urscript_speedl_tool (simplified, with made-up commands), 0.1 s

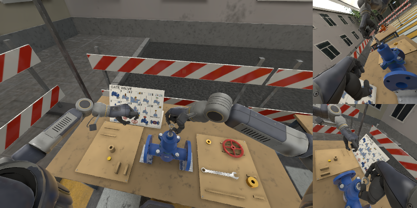R 66 451 306, -21 97 -12, -51 0 86, 12, tips 17 28 107, 18 64 109, 6 45 64, -10 42 57, -22 41 53. L -124 517 390, 44 89 9, -87 45 -19, 13, tips 18 -27 107, 17 -67 107, 6 -43 74, -10 -40 66, -22 -39 59. Base. Camera 1515, 0 70 71, 100 0 0

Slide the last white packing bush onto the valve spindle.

right: speedl(in_tool([-0.011, 0.002, 0.046, 0.00, 0.00, 0.00]), a=5)
right: rq_move(255)
right: set_thumb([0.000, 0.000, 0.000])
right: set_index([0.000, 0.000, 0.000])
right: set_middle([0.000, 0.000, 0.000])
right: set_ring([0.000, 0.000, 0.000])
right: set_little([0.000, 0.000, 0.000])
left: speedl(in_tool([0.000, 0.000, 0.000, 0.00, 0.00, 0.00]), a=5)
left: rq_move(219)
left: set_thumb([0.000, 0.000, 0.000])
left: set_index([0.000, 0.000, 0.000])
left: set_middle([0.000, 0.000, 0.000])
left: set_ring([0.000, 0.000, 0.000])
left: set_little([0.000, 0.000, 0.000])
set_base([0.000, 0.000, 0.00])
